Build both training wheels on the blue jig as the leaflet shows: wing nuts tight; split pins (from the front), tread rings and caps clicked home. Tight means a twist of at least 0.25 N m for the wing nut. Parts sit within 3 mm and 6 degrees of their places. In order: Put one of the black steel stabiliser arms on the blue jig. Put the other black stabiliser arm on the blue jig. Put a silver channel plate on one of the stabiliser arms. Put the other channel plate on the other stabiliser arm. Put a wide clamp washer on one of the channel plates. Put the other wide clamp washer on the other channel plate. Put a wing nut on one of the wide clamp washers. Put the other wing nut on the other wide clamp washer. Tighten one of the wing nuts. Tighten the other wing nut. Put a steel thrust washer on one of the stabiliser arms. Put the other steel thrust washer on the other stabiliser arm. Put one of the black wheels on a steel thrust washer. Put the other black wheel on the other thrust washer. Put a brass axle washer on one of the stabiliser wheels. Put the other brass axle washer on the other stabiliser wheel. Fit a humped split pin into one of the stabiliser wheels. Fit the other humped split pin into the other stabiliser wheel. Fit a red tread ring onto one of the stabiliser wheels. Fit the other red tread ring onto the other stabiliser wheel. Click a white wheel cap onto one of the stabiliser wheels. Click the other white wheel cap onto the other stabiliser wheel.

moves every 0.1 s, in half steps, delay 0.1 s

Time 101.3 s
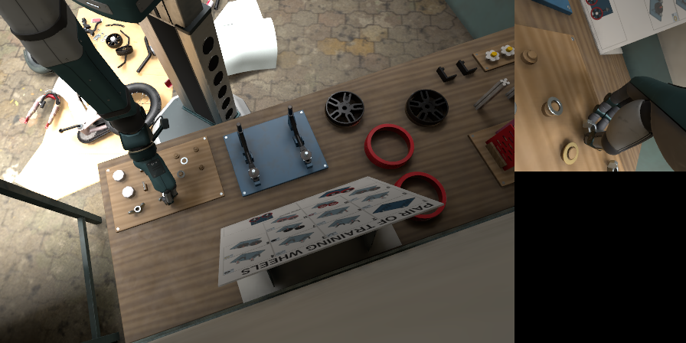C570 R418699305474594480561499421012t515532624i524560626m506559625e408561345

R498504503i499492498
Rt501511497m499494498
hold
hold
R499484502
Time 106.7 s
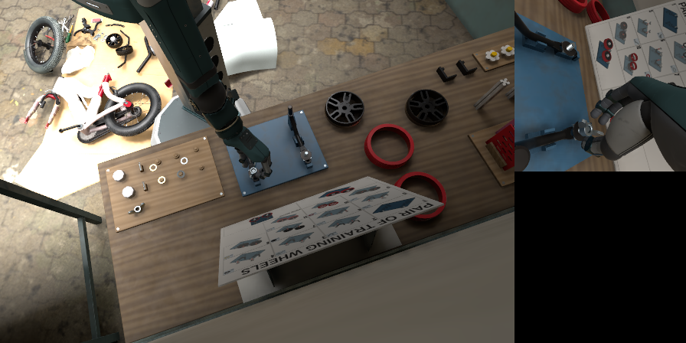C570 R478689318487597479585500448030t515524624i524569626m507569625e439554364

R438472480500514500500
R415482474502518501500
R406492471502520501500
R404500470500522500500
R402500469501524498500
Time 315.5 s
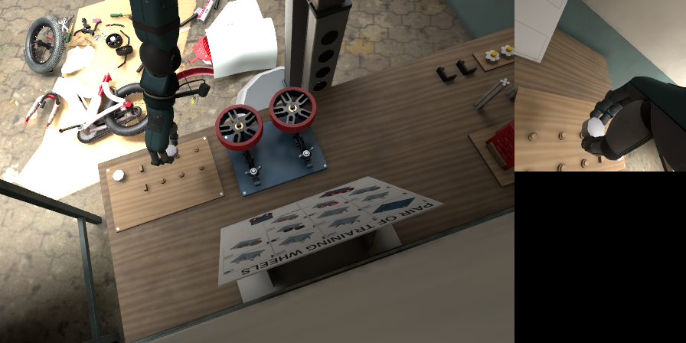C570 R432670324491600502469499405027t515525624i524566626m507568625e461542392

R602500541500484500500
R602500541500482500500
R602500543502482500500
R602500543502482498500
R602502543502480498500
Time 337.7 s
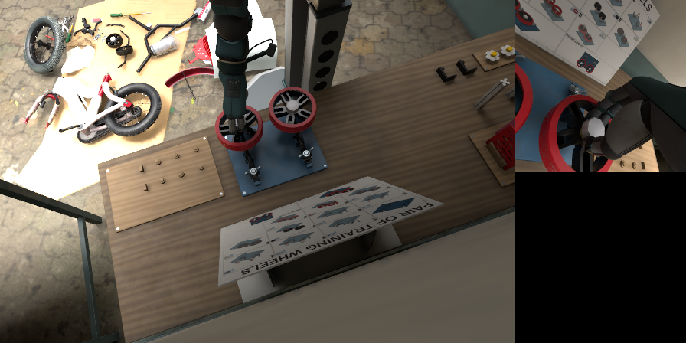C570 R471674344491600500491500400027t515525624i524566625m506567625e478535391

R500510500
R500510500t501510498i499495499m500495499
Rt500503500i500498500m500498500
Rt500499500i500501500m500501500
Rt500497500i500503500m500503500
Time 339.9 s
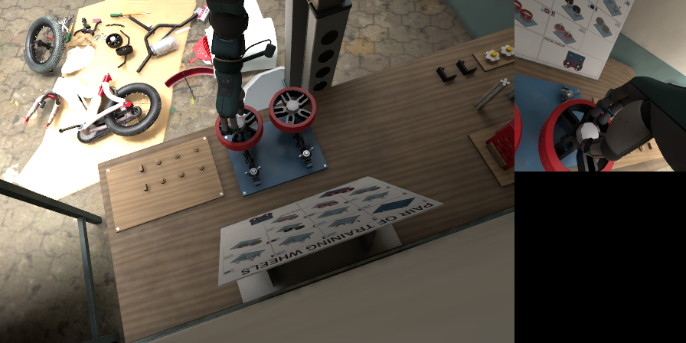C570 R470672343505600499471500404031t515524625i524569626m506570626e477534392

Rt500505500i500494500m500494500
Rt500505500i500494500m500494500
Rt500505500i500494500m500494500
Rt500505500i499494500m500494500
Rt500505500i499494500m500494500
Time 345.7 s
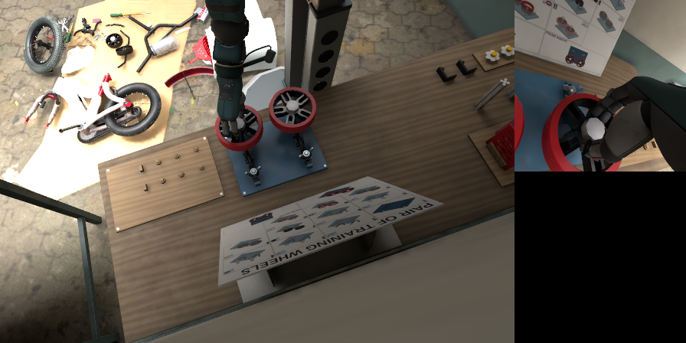C570 R470677344505600499471500404038t515520624i524573625m507573625e476538389

Rt500504500i500496500m500495500
hold
Rt500504500i500496500m500495500
Rt500499500i500496500m500495500
Ri500496500m499500500
Ri500495500m500501499
Rt500501500i500501500m500498499
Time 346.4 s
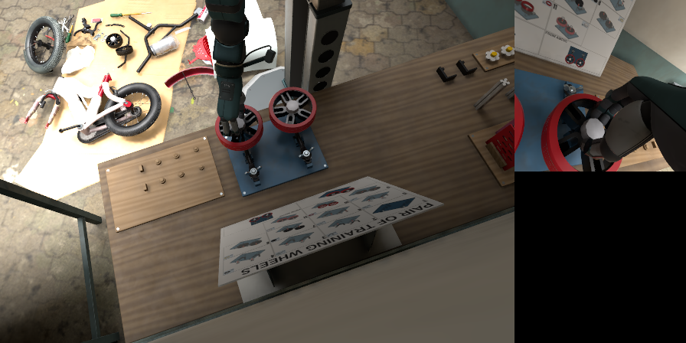C570 R470677344505600498471500404031t515522624i524567625m506568626e476538389

Rt500507499i500498499m500495499
Rt500509499i499497499m500494499
Rt500510498i499495499m500494498
Rt500510498
R500494500
R500488500
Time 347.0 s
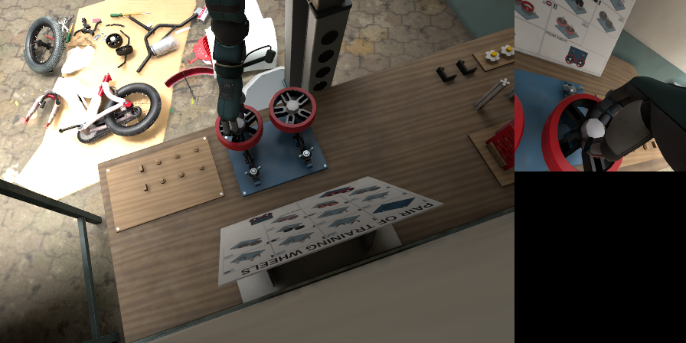C570 R470677344505600499471500404028t515524624i524566625m507567625e476538389

Rt501510498m499494498
Rt501511498i499495499m499493498
Rt501513497i499494498m500492497
Rt501514497i499493498
Rm500492497
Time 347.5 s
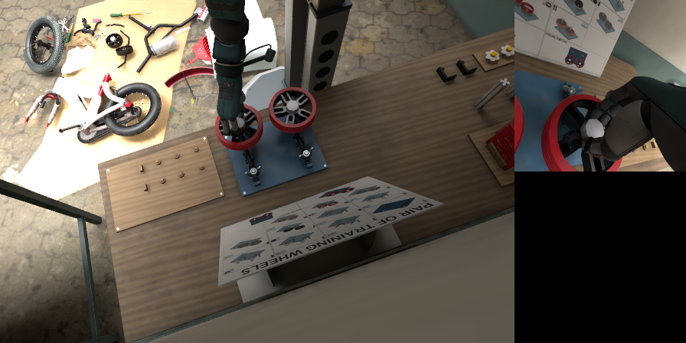C570 R470676344505600499471500404028t515524624i523566625m506566625e476537390

R500498502t502525492i499489496m499487494
R500502502t503534487i498484494m499483492
R500502500t501517496i499493498m500492497
Rt500499500i500501500m500501500
Rt500497500i500503500m500503500
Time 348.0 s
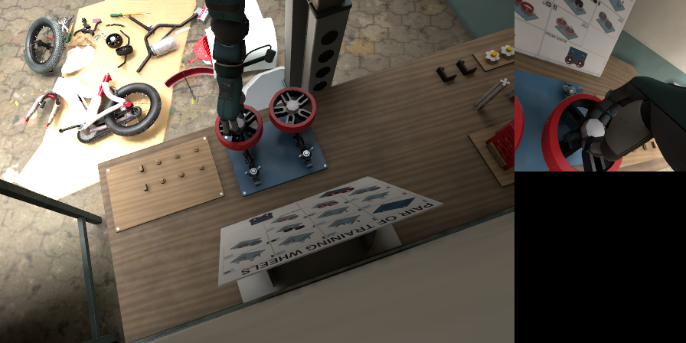C570 R470676343505600498471500404027t515524624i524565625m507566625e476538390

R500500502t500495500i500505500m500504500
Rt500494500i500508500m500507500
Rt500497500
Ri500503500m500503500
Ri500502500m500501500
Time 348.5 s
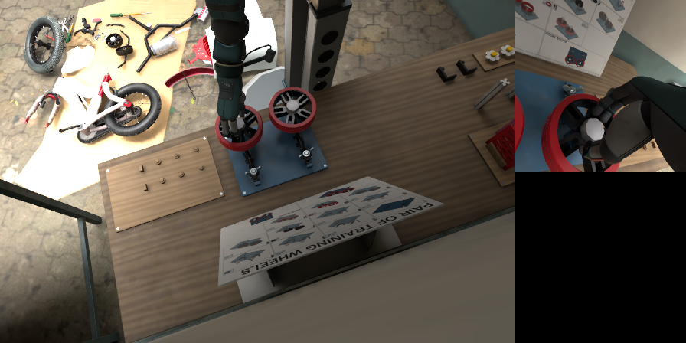C570 R470676344505600498471500404041t515518624i524574625m506574625e476538390

R499474504t500491500i500510500m500510500
R495434511
R491408527500504500500
R486406546500506500500
R481412557500508500500
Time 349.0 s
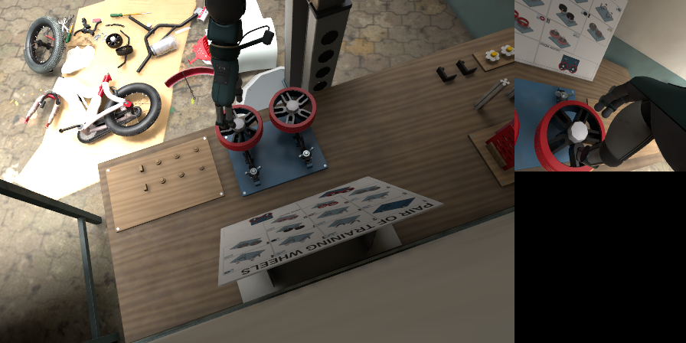C570 R469663347505600498469500405059t515510624i524584625m507584625e477528397

R480416561500510500500
R484438546502508500500
R491470523502504500500
hold
hold
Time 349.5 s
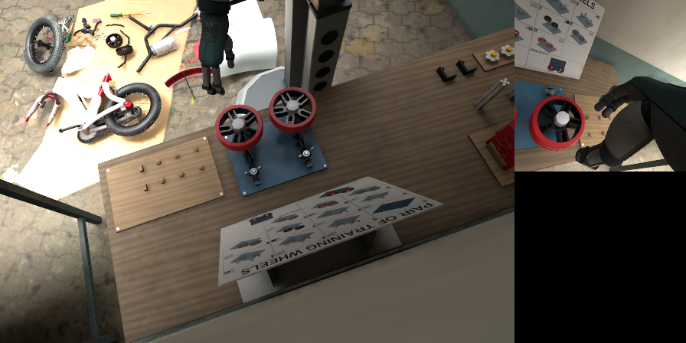C570 R465648358505600498464499407060t515509624i524584625m507584625e479513416

hold
hold
hold
R498500500
hold
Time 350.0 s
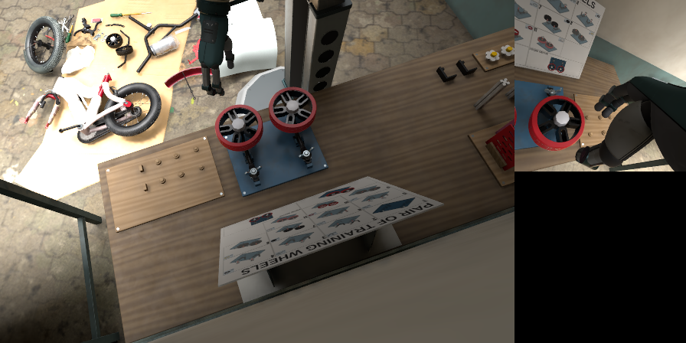C570 R465648358505600498464500407060t515509624i524584625m507584625e479513416

R500498502
hold
hold
hold
hold
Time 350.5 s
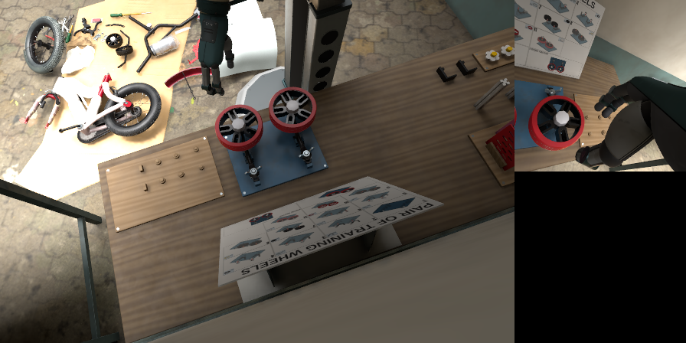C570 R465648358505600498464500407060t515509624i524584625m507584625e479513416

hold
hold
hold
hold
hold
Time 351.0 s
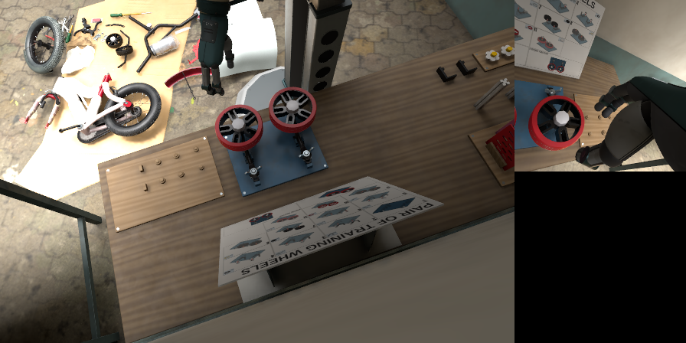C570 R465648358505600498464500407060t515509624i524584625m507584625e479513416

done
